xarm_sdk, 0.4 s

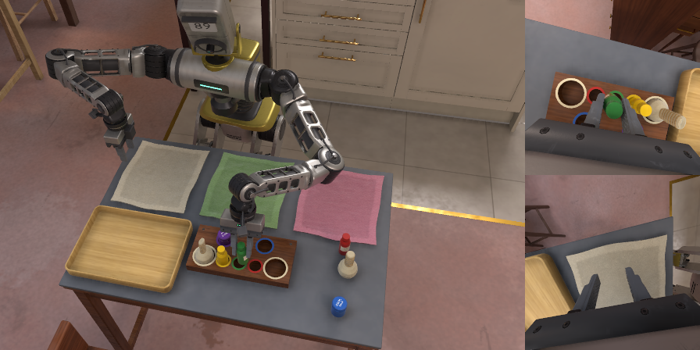R 331 -219 116, 0 0 -100, -99 -11 0, 46. L 555 258 101, 34 4 -94, 11 -99 0, 29. Base. Camera 1197 575 1300, -59 -23 -77, -32 95 -3
right.set_servo_cartesian([330.6, -219.0, 116.3, -179.9, 0.1, -83.6])
right.set_gripper_position(354)
left.set_servo_cartesian([555.0, 257.6, 101.4, -179.8, -20.0, 6.4])
left.set_gripper_position(224)
base.move(0.0, 0.0, 0.0)

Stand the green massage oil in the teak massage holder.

right.set_servo_cartesian([330.5, -218.9, 116.5, -179.9, 0.1, -83.6])
left.set_servo_cartesian([556.6, 244.6, 87.3, -179.9, -19.9, 6.6])
left.set_gripper_position(199)
base.move(-0.1, 0.0, 0.0)
